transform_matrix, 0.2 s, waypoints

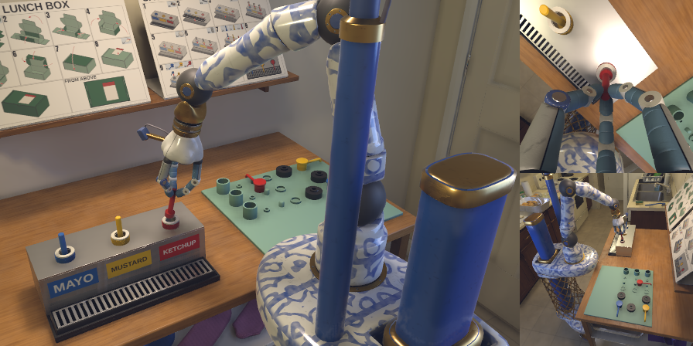R 384 240 208, 15 17 -97, 31 -94 -12, 7, tips 0 -13 146, 10 5 146, -9 5 146. Base. Camera -550 630 790, 73 -49 -47, -54 -84 2
matrix: 0.939 0.310 0.151 0.384 0.284 -0.943 0.172 0.240 0.196 -0.119 -0.973 0.208; gripper: 0.007; thumb: 0.000 -0.013 0.146; index: 0.010 0.005 0.146; middle: -0.009 0.005 0.146
base: 0.000 0.000 0.000

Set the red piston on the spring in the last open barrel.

matrix: 0.938 0.310 0.156 0.382 0.281 -0.942 0.181 0.237 0.203 -0.126 -0.971 0.200; gripper: 0.000; thumb: 0.000 -0.004 0.142; index: -0.001 -0.001 0.140; middle: 0.002 -0.001 0.139
